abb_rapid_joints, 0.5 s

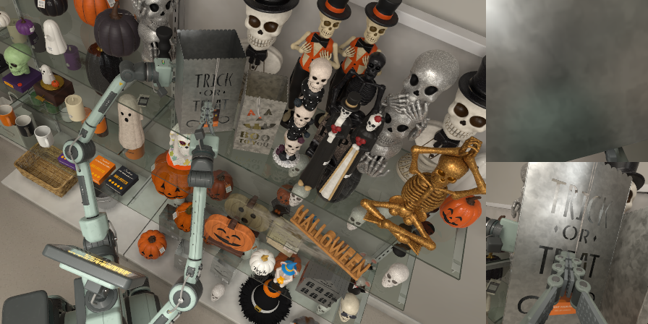R joints 133 -14 -55 40 -78 34 4, 478 349 1541, 31 94 16, 95 -32 0, 0. L joints 6 134 30 52 -42 60 -102, 503 515 1529, 99 -7 -10, -10 -2 -99, 44. Torso joints 272. Camera 193 -443 2412, 30 52 -80, 94 -30 16
T_ROB_R: MoveAbsJ [132.6,-14.4,-55.2,40.4,-78.4,33.6,3.9], vmax, fine, tool0;
T_ROB_R: g_MoveTo 0.0;
T_ROB_L: MoveAbsJ [6.3,134.4,30.0,51.8,-41.8,59.8,-102.3], vmax, fine, tool0;
T_ROB_L: g_MoveTo 44.1;
Set_torso [272.0];

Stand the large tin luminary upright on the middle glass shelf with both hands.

T_ROB_R: MoveAbsJ [134.6,-16.7,-53.7,36.3,-77.3,34.1,1.7], vmax, fine, tool0;
T_ROB_L: MoveAbsJ [5.7,136.6,32.1,49.7,-39.7,62.5,-103.9], vmax, fine, tool0;
T_ROB_L: g_MoveTo 43.7;
